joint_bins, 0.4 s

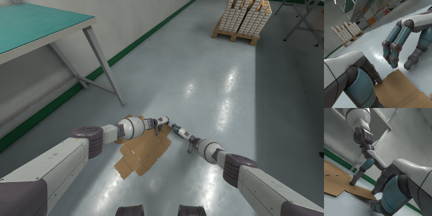R joints 72 18 -79 26 28 64 19, 736 -111 42, 53 59 -61, 39 46 80, 32, tips 22 32 153, 30 84 155, 6 84 155. L joints 89 17 -97 50 21 3 39, 793 -31 35, 15 -17 -97, -63 75 -23, 76, tips 24 16 151, 28 -77 157, 5 -83 158. Torso joints 88. Base. Head 0 55. Camera 318 0 997, 57 0 -82, 0 -100 0

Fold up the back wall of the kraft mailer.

128 127 128 125 128 129 129 69 128 128 128 128 128 128 128 128 128 128 129 128 129 129 128 127 129 128 128 128 128 128 128 128 128 128 128 128 128 128 128 128
